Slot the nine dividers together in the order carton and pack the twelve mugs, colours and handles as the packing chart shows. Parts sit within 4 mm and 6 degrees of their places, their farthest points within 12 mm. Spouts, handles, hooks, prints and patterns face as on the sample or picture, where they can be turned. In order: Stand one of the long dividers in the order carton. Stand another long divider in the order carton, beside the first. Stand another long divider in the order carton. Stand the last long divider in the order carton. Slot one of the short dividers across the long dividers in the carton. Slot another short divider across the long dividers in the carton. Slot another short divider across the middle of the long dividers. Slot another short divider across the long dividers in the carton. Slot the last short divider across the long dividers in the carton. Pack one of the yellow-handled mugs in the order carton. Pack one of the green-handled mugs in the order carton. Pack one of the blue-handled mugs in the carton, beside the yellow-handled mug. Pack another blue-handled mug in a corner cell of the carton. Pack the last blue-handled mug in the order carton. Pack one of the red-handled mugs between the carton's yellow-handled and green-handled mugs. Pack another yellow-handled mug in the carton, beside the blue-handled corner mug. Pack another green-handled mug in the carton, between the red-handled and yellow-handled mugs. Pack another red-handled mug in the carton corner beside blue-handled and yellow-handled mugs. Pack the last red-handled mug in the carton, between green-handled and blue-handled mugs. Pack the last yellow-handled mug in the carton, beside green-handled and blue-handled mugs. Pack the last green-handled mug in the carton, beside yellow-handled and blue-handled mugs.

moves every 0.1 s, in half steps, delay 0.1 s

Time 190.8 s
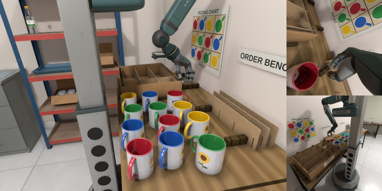C525 R550575447516595474585501553018t515530624i522563625m505563625e563447450

hold
hold
hold
hold
hold
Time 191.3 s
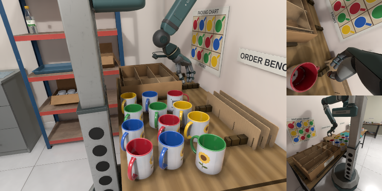C525 R549575447516595474585500553018t515530624i522563625m505563625e563447450

hold
R505500496500502500500
R516502492500504500500
R534506481500508500500
R553510469500514500500
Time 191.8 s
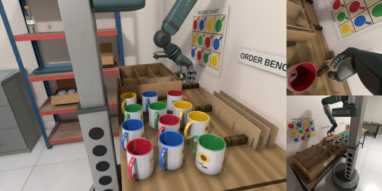C525 R551575446516595473585500552018t515530624i522563625m505563625e563446449

R566512454500518500500
R573512445500520500500
R575512436500522500500
R571512428500522500500
R567512423500522500500
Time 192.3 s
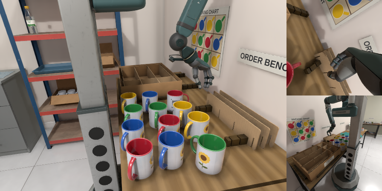C525 R569578434511595471593500537018t515530624i522563625m505563625e564442435

R564512420500520500500
R556510422498518499500
R545510429500516497500
R529506451501512498500
R513502475500506500500
